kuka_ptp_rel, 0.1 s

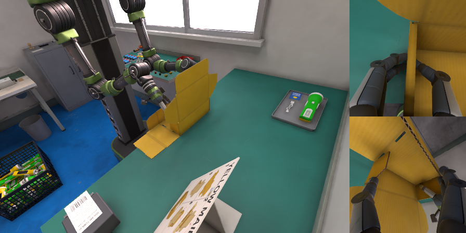R joints -18 5 114 -20 -77 -118, 566 -61 94, 27 36 -89, -80 60 0, 126, tips 0 -74 145, 12 73 147, -12 72 147. L joints -2 5 99 41 -71 72, 630 139 30, 64 1 -77, -4 -100 -4, 4, tips 0 14 143, 12 -7 145, -12 -7 145. Torso joints 585. Base. Camera 1082 -510 602, -57 53 -63, 74 66 -12

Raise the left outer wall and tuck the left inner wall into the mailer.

R: GRIP(114.2)
L: PTP_REL {A1 0.11, A2 0.01, A3 -0.31, A4 0.13, A5 0.16, A6 -0.30}
L: GRIP(0.3)
L: SET_thumb({thumb_x 0.0, thumb_y 1.1, thumb_z 0.5})
L: SET_index({index_x 0.0, index_y -1.1, index_z 0.2})
L: SET_middle({middle_x 0.0, middle_y -1.1, middle_z 0.3})
